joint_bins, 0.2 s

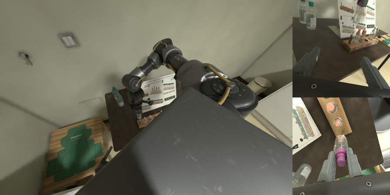R joints 78 36 -111 123 -71 -23 119, 373 -236 229, 0 0 -100, -83 56 0, 22. L joints 7 36 -82 100 18 7 -161, 295 24 148, 46 -86 -22, -88 -48 0, 83. Torso joints 928. Base. Head -44 54. Camera 103 -51 864, 42 -41 -81, -70 -72 0

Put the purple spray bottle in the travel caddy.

127 155 121 140 135 120 110 30 128 128 128 127 128 129 128 192 129 128 128 128 128 128
